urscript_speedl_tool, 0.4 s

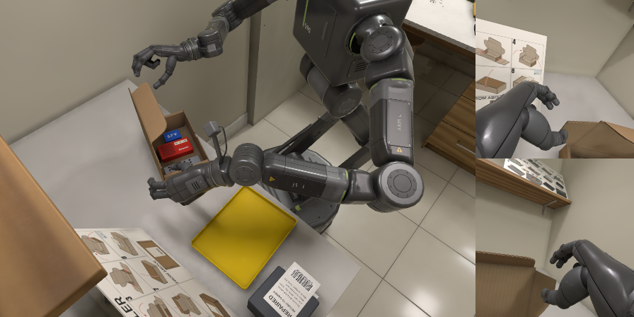R -256 617 729, -56 56 -61, -72 -70 2, 47, tips 15 15 124, 24 78 125, 6 78 125, -10 41 66, -21 40 59. L -169 647 414, -61 57 55, 67 0 74, 47, tips 15 -16 124, 24 -78 125, 6 -78 125, -10 -40 66, -21 -39 60. Base. Camera 1664, 1 81 58, 100 -1 0

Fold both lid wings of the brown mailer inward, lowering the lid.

speedl(in_tool([-0.074, 0.033, 0.023, 0.48, 0.25, 0.43]), a=5) # right
rq_move(130) # right
set_thumb([0.000, 0.000, 0.000]) # right
set_index([0.000, 0.000, 0.000]) # right
set_middle([0.000, 0.000, 0.000]) # right
set_ring([0.000, 0.000, 0.000]) # right
set_little([-0.001, -0.003, 0.002]) # right
speedl(in_tool([0.000, 0.000, 0.000, 0.00, 0.00, 0.00]), a=5) # left
rq_move(132) # left
set_thumb([0.000, 0.000, 0.000]) # left
set_index([0.000, 0.000, 0.000]) # left
set_middle([0.000, 0.000, 0.000]) # left
set_ring([0.000, 0.000, 0.000]) # left
set_little([0.000, 0.000, 0.000]) # left
set_base([0.000, 0.000, 0.000])
